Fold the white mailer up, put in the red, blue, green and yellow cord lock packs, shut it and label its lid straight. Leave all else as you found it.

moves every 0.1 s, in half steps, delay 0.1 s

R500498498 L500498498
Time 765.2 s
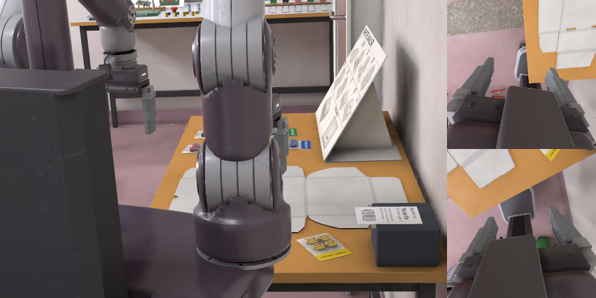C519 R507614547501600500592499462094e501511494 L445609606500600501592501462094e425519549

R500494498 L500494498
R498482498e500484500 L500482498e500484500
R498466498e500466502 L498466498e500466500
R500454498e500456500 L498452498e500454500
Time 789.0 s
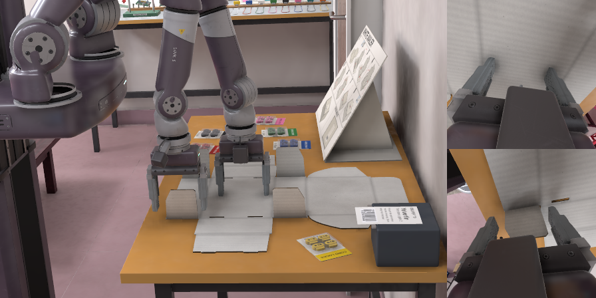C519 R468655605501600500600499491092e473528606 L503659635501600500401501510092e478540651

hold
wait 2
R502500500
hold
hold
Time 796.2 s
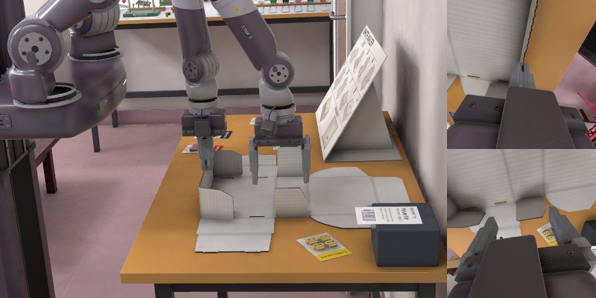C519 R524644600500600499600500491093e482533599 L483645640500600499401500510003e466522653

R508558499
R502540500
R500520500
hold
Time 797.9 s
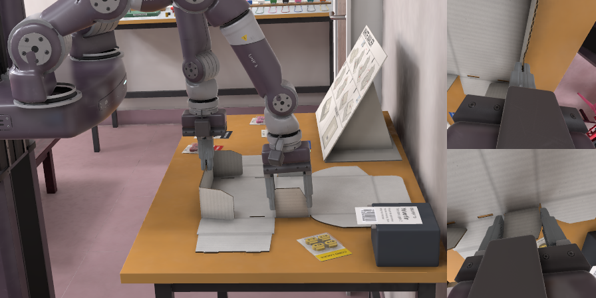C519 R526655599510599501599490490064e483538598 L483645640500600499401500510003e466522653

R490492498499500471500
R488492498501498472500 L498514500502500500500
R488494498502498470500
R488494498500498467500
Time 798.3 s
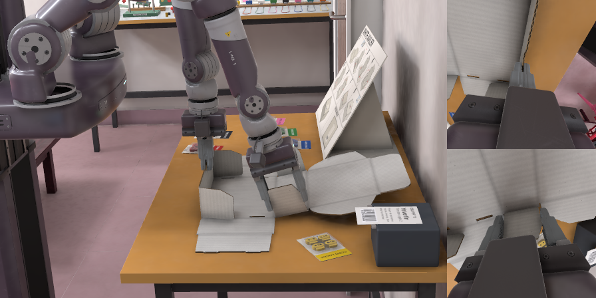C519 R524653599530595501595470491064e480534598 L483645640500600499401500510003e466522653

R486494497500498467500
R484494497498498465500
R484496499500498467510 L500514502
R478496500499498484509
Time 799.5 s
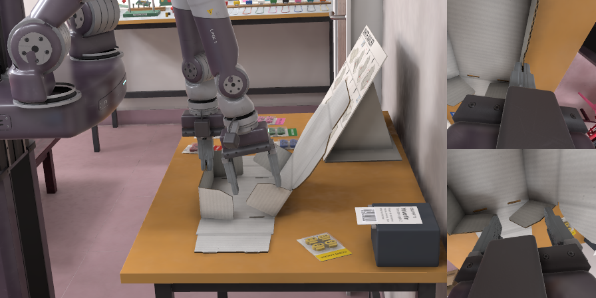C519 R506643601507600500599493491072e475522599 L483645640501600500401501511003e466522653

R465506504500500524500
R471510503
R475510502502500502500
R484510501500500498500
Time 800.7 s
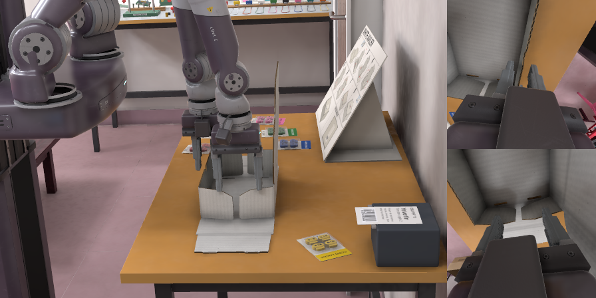C519 R500644601501600500600499491071e474521600 L483644640501600500401501510028e466521653

Re508510499 L501472508479502470500e463472534
L504470513476494467500e464476538
L509472520477482471506e475482534
Re508510501 L513478527477462480500e486490532
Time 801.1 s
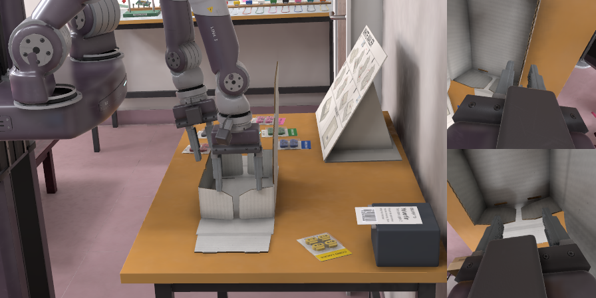C519 R500644601501600500600499491071e474521600 L484639642520597486402521506028e460517659

L516486535477444490506
L519490540478432500500
L523492543477426504505
L522496545477422506500
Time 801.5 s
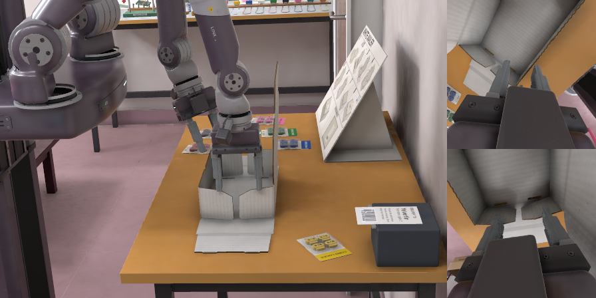C519 R500644601501600500600499491071e474521600 L488636651533592481414522455045e459515667

L525496543477420506504
L530502538476420508500
L535508531476422510500
L536514523478430508500
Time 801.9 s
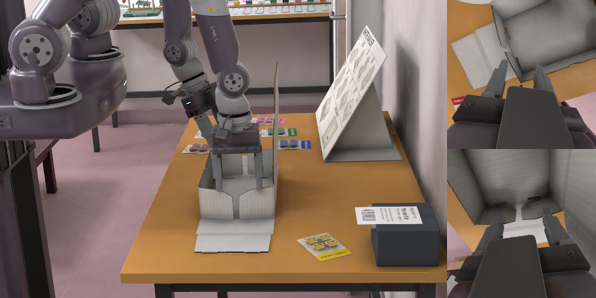C519 R500644601501600500600499491071e474521600 L493636659537592484447507415049e462515671

L534514514480442507503
L524510511487458506500
L515506507491474502500
L506504503496488501500
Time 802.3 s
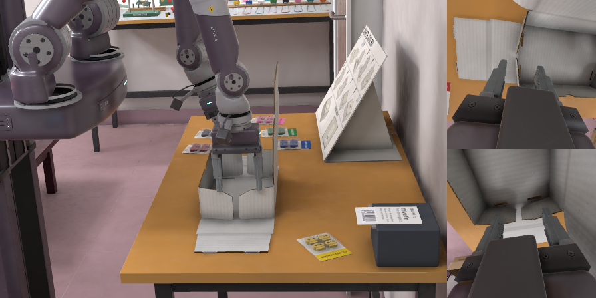C519 R500644601501600500600499491071e474521600 L500639662538592487483493402052e466518673

hold
hold
L523540496507498495490
L544578494514494492486
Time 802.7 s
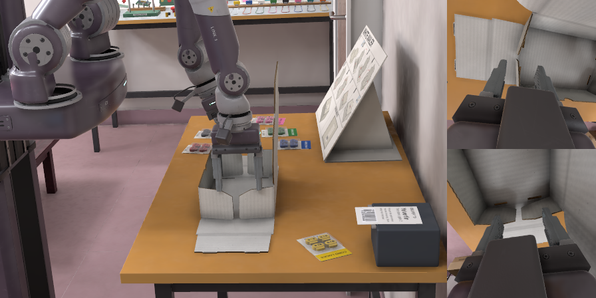C519 R500644601501600500600499491071e474521600 L503642662539591489487494401052e469522672

L540576495512496492500
L523548496507498495486
L509524498
L503512494500500498486
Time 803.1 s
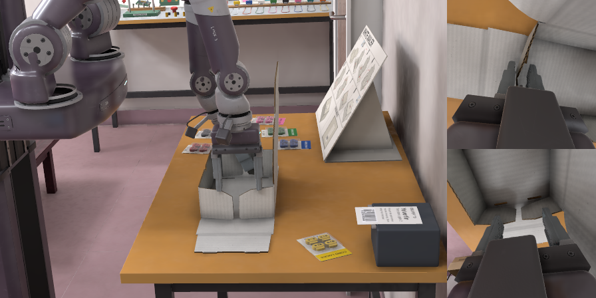C519 R500644601501600500600499491071e474521600 L509654661542591495489500401024e475534667

L501506494
L501504494500500500490
L501502496
L501504496
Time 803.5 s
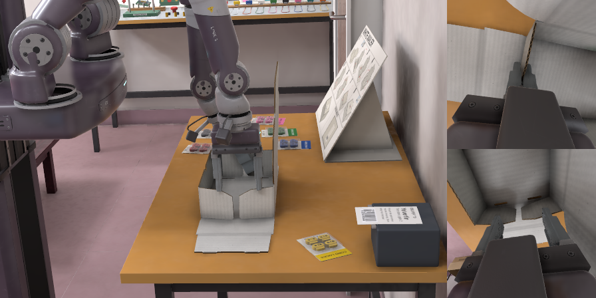C519 R500644601501600500600499491071e474521600 L509655660542591495489500401007e475535666

L500506498
L500508500
L502510500
L502512500
R497512504
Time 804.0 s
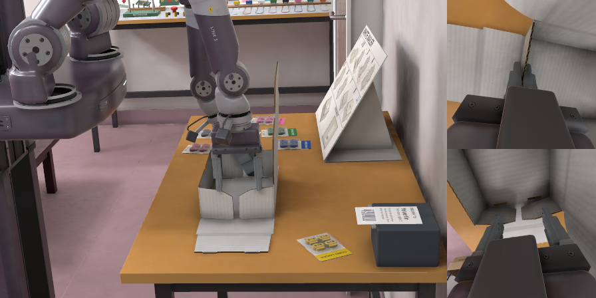C519 R500644601501600500600499491071e475521600 L509655659542590495489500401007e475535666

R499510506
R500506510 L502514502
R500500510502504500504
R497482493502520500500
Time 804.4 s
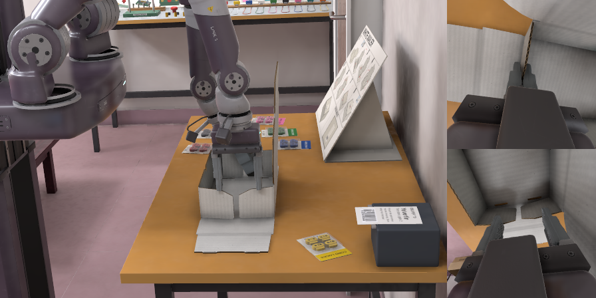C519 R500644602501600500600499490071e474521601 L509655659542590495489500401007e475535666

R493464470500538502507
R491468451500558502500
R487484439500572502505
R488498435500580500500
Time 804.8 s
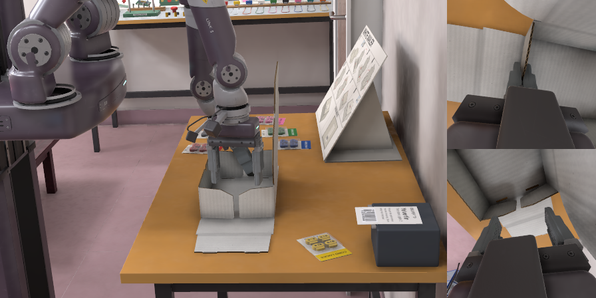C519 R498639597501600500594499465079e472517597 L509655659542590495489500401007e475535666

R490504435502582502504
R496512442504586503500
R505520450506588503503
R510528457508586503500
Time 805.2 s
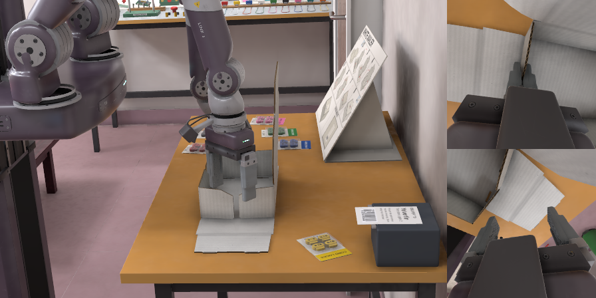C519 R496640582500600502550502413092e472519584 L509655659542590495489500401007e475535666

R513532462508580501500
R510538469506572501500
R506542479504562501500
R504536489502544500500
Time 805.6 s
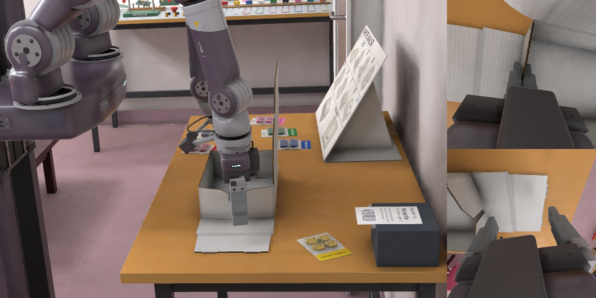C519 R498648575501600508494508400092e475526577 L509655659542590495489500401007e475535666

R501526494500526500500
R500512498
hold
hold
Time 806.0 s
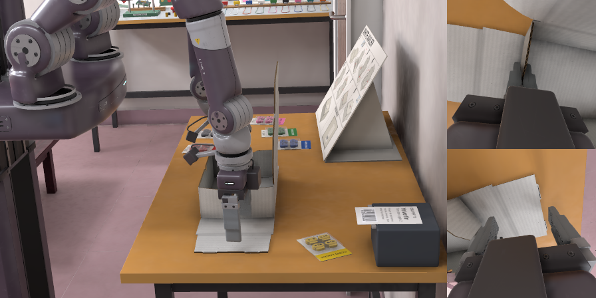C519 R498653573502600508477508403091e476529576 L509655659542590495489500401007e475535666

R500500502500500500500
hold
R500510500
R498528500498502502500
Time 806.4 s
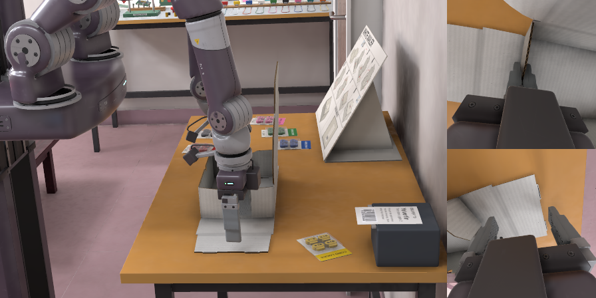C519 R498653573502600508477508403091e476529576 L509655659542590495489500401007e475535666

R498538502
R500534502
R500524502
R502514502
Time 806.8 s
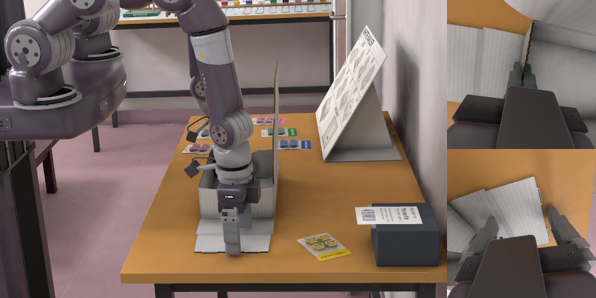C519 R498661573502600507476507403091e478536575 L509655659543590495489500401007e475535666

R501508506
R502506513
R501504516
R503504519
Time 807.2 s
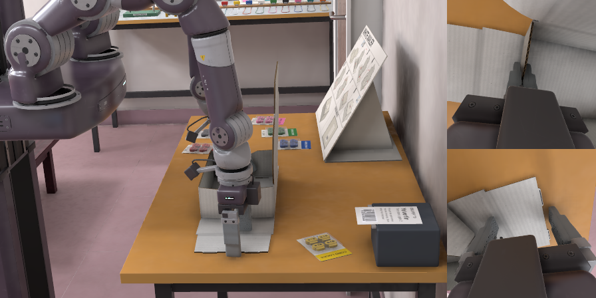C519 R498661574502600505476505403093e479536577 L509655659542590495489500401007e475535666

R505502519508500503500
R506498513508500512500
R502494511507496516500
R498492510507488518500
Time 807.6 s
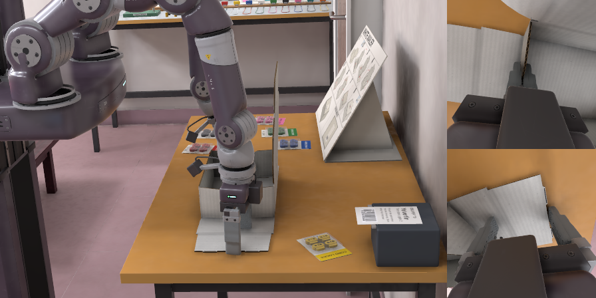C519 R498661576495600507477506403092e480537578 L509655659542590495489499401007e475536666

R494488511507480518500
R492486511506476513500
R492486513503478507500
R494488513501484504500
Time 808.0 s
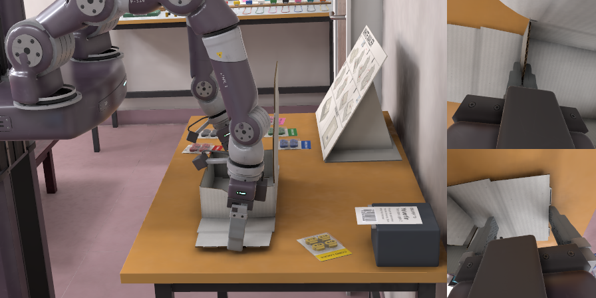C519 R497659577484598508490507401093e481537578 L509655659542590495489499401007e475536666

R494488511502490502500
R498486512
R498486512502498500500
R498488512
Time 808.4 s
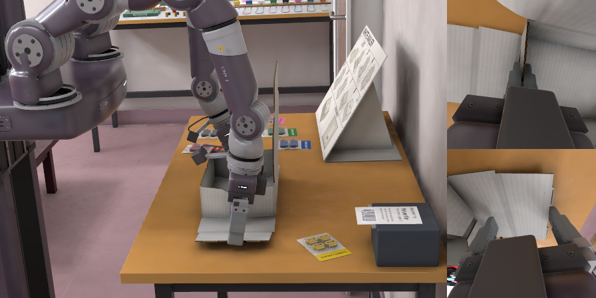C519 R496656578483598507496506400093e481534580 L509655659542591494489499401007e475536667

R498488512
R499488514
R497490514
R498496512
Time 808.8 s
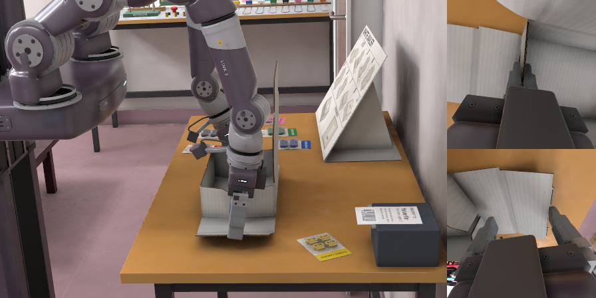C519 R496654579483598507496506400093e480533581 L509656659542591494489499401007e475536667

hold
hold
R504490521502506498500
R512478533503512496482 L497510504
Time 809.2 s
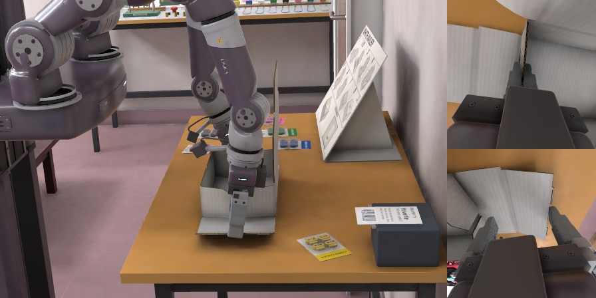C519 R497653580484598507494506400093e480531582 L509656659542591495489499401007e475536667

R509476530503510494500
R502484521503504492467
R500494512502502488500
R499502508498502487476
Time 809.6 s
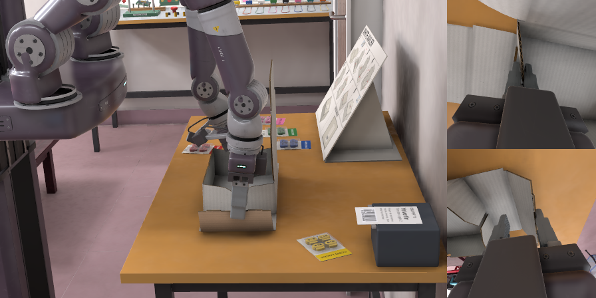C519 R498649583490599507490506401047e478527584 L509656660542591496490500400009e475536666

R497504504494500489500
R497508504492500490486
R499506504487500492500
R499504504483500493500
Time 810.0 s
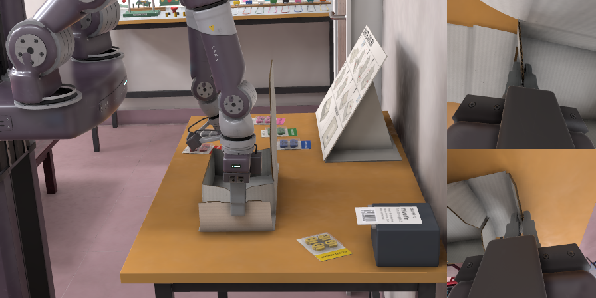C519 R498650584497600500490500400010e478526587 L509656660542591496490500400009e475536666

R497502504482500497500
R498502502486502499490
R498502500492502501500
R498502498496500501500
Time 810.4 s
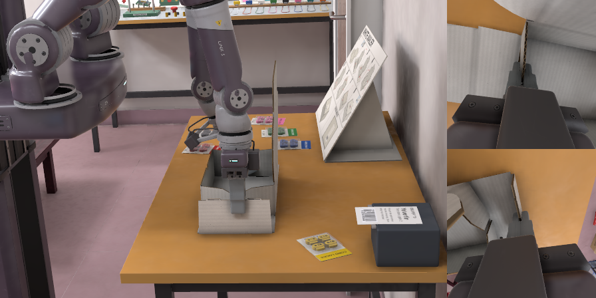C519 R498650585499600491490491401003e477526592 L509656659542590495489499401007e475536666

R498498500492500501500
R498490502487500502500e498498522
R501478506486500501500e495488528
R500468510486500501500e489480528
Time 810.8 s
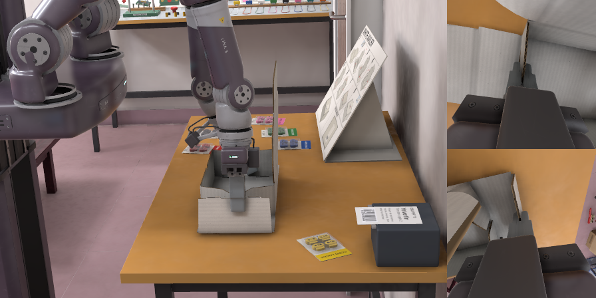C519 R498649585499599485490485402002e476526594 L509656659542590494489499401007e475536666

R501458518486500501500e484476534
R499452526486500501500e481470537
R501450539487500502500e480472543
R503454551487500502500e481478549
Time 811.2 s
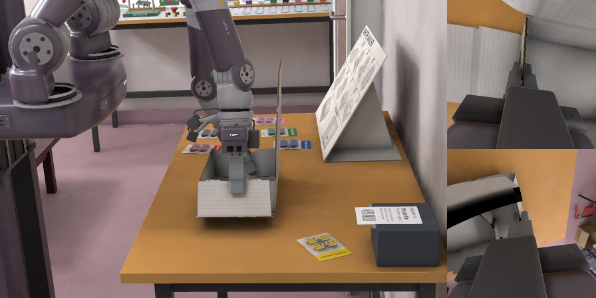C519 R499639590497596471490471405002e472520604 L509655659542591493489498401008e475535667

R505462560484498501500e483488558
R505470562479498502500e488500563
R505482562477498502500e494514564
R504490556480498500540e496518556
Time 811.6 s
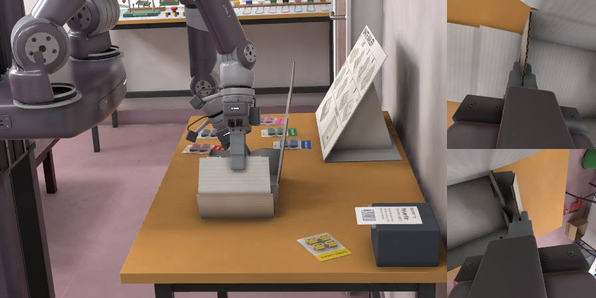C519 R500632602495590457490456411002e470520617 L509655659542591494489499401007e475535666

R502496535e498514534
R502500513498498500500e498504512
Re500500500
R501496492506498499510
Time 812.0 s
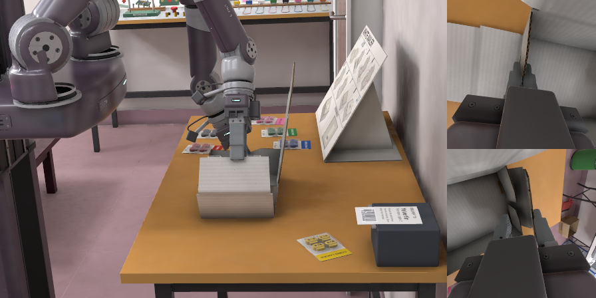C519 R500632607495587452491451413042e470522621 L509655659542591494489499401007e475535667

R499480461529498497500
R497466430556500496506
R497470418564500494500
R498480420560500493500
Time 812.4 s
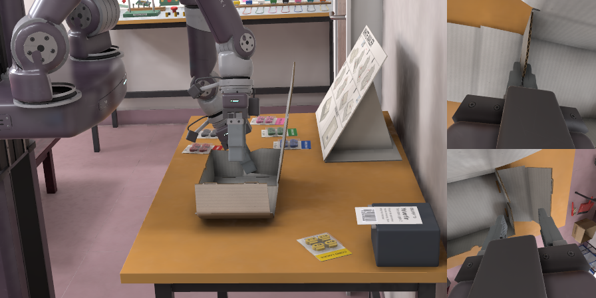C519 R499627595497598483491482402058e466510602 L509655659542591494489499401007e475535667

R502486425554500494500
R501502427556500494500 L500512502502498498500
R502526425560500493500
R504542425565500492500
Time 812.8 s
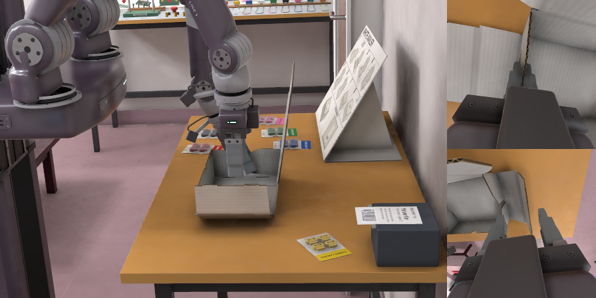C519 R499628579501597524490524404058e465512576 L509655659542591494489499401007e475535666

R502546443559498491500
R502548470550498491500
R500548488546500494500
R499548514542500495500 L501512504
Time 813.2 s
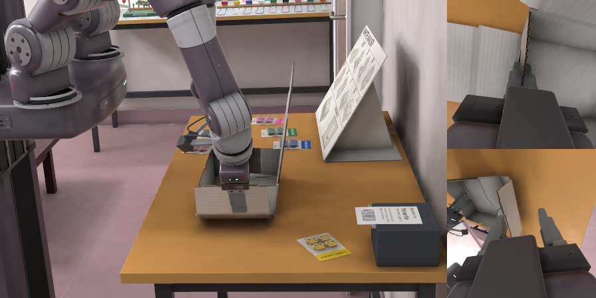C519 R499638570506579560492561421058e468532555 L509655659542591494489499401007e475535667

R502546553531500496500
R506536587521500498500
R507520603
R508504601
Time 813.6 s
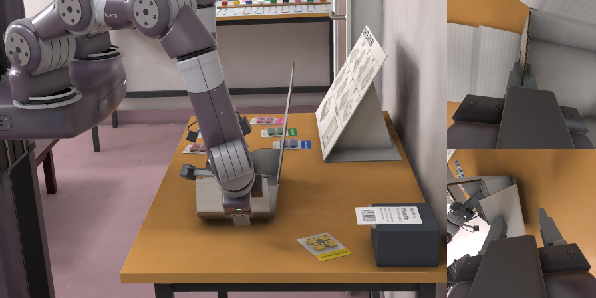C519 R501646585507568573493573433058e474542556 L509655659542591494489499401007e475535667

R505488593
R503480580
R502478565500498500500
R501482551500498500500
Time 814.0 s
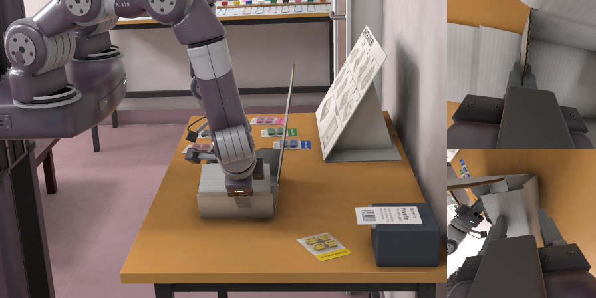C519 R502642601508568573493573432058e477537567 L509655659542591494489499401007e475535667

R501488541496500501500
R500498531481500503496
R500508520462500505500
R499518514444498508497
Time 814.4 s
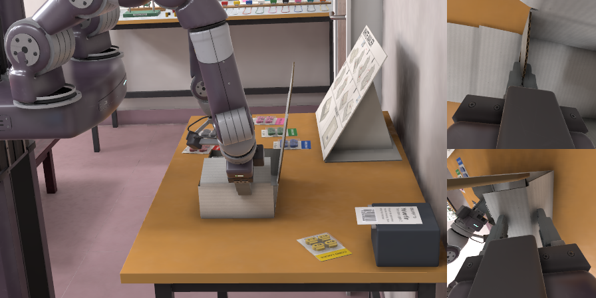C519 R502642607506578562492563422054e477531577 L509655659542591494489499401007e475535667

R496524509431498512500
R495524507433498512496
R495520503443498510500
R495518503453498510500
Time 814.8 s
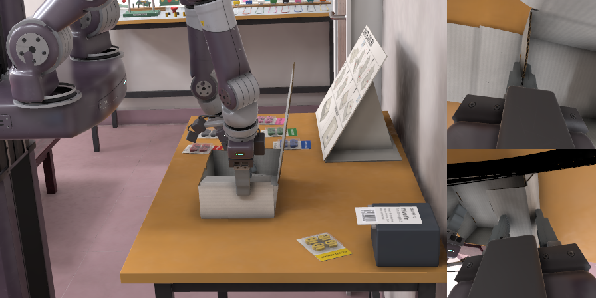C519 R502646608499598521489521403048e478524596 L509655659542590494489499401007e475535666

R494518501458498508496
R498516498470500498500
R505514497486500485494
R507514493500498469500
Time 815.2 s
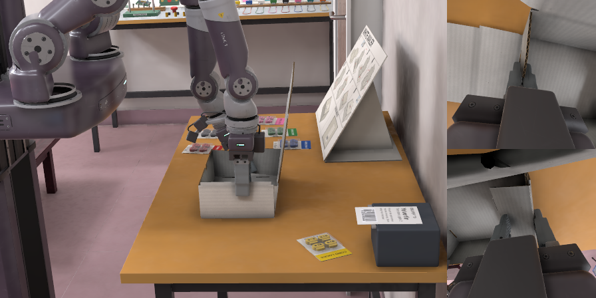C519 R502648607501600500490500401039e479525605 L509655659542590494489499401007e475536666

R507518493506498458493
R506520491505498452500
R508518491503498450497
R508520491497502451500
